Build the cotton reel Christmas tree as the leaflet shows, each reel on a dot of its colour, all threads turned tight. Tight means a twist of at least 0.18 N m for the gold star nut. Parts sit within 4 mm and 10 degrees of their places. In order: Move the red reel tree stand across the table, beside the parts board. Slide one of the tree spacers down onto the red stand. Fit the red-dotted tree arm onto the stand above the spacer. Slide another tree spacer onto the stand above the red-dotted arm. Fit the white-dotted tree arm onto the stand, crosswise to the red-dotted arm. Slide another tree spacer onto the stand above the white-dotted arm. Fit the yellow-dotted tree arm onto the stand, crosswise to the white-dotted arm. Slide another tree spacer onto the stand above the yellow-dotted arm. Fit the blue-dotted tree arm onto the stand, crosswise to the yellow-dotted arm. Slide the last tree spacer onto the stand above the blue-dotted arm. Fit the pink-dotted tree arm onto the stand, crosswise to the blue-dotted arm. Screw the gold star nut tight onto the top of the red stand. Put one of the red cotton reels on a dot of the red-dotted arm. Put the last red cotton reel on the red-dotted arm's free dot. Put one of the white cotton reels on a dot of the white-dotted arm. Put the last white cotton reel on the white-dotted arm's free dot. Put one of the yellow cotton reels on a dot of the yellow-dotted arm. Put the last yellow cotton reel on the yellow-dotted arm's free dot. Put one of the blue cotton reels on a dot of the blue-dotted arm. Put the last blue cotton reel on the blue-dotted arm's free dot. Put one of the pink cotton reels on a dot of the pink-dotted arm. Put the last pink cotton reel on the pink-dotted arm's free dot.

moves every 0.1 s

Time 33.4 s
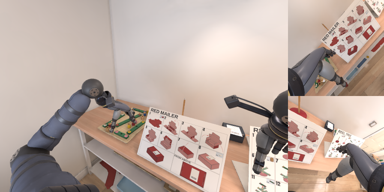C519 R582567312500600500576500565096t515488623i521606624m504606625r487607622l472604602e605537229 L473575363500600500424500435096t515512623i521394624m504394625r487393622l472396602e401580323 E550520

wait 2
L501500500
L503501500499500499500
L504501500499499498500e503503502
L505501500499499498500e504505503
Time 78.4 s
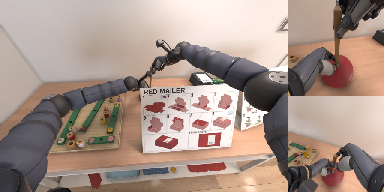C541 R508582396450586495490499599003t515538625i515568625m506543574r490540566l479539560e571540303 L506617395557582509516500401000t514451619i515432627m506455562r490457555l478458551e414576323 E514542

Rt500505500
Rt500501499i500499500
Rt501511495i501487497m500500499r500500498l500500498 Lt509470479
Rt503525488i504473491m500500497r500500497l500500497
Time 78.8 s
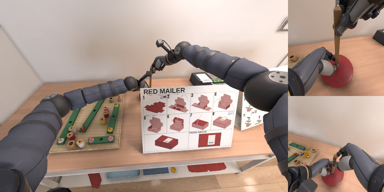C541 R508582396450586495490499599000t516543623i515566625m506543574r490540565l479539559e571540303 L506617395557582509516500401000t515451619i515432627m506455562r490457555l478458551e414576323 E514542

Rt505536479i507462481l501500497
Rt505537477i507460479m500500497r500500497l501501497
Rm500500497r500500497
Rm500500497l500500498
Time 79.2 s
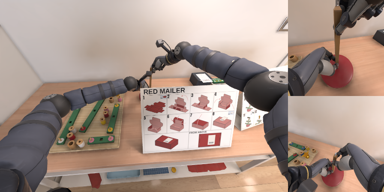C541 R508582396450586496490499599000t516545623i516565625m506543570r490540562l479540556e571540303 L506617395557582509516500401000t515451619i515432627m506455562r490457555l478458551e414576323 E514542

Rm500500497r500500497l500500498
Rm500500497l500500498
hold
Rm500500497r500501497l500501498
hold
Lt508469478i509548476
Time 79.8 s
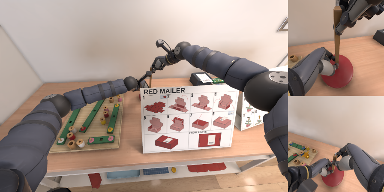C541 R508582396450586496490499599000t516545623i516565625m506544565r490541558l479541553e571540303 L506617395557582509516500401000t515451619i515432627m506455562r490457555l478458551e414576323 E514542

Rm500501498r499501499l500501499
hold
R501499500 L500500501
R501497500i507460478m500501499r500501499l500500499 L500498501
R501495500 L500496501
R501493500 L500494500
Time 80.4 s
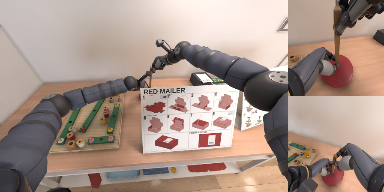C541 R508582396450586495490500599000t516545623i516565625m506545563r490542556l478542551e571540302 L506617395557582509516500401000t515451619i515432627m506455562r490457555l478458551e414576322 E514542

R501490500 L500491500t509468477
R501486499 L501487500t509467476
R500482498 L501483499
R500479496 L501480498
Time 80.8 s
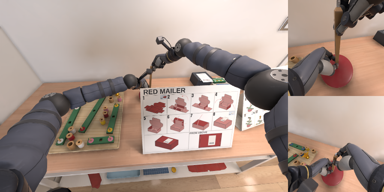C542 R508580396450586495490500599000t515545623i516565625m506545562r490543556l478542551e570538301 L505615395556582509517499401000t514451619i515431627m506455562r490457555l478458551e414574322 E514542

R501479496 L500484497
L499490497
hold
hold
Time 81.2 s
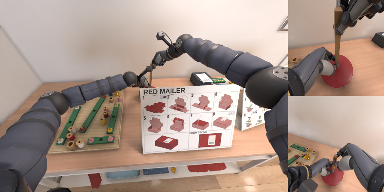C541 R508576396450586495490500599000t515545623i516565625m506545562r490543556l478542551e570537301 L506611395557582509517499401000t515451619i515431627m506455562r490457555l478458551e413573322 E514542

hold
R501484492 L499488493
R500475487 L499479488
R500467483e511479492 L499471484
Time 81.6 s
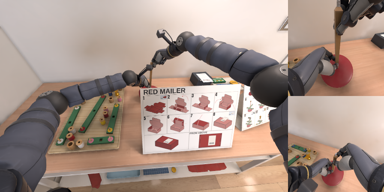C542 R507572394450586495490500599000t514545623i516565625m506545562r490543556l478542551e572534300 L505607393557582509517499401000t515451619i515431627m506455562r490457555l478458551e412572322 E514542

R500465481e510477491 L498467482e492484500
R500463481e509477491 L498465482
R500465482e508479491 L498467483t510467475
R500469484e506482491 L498471485
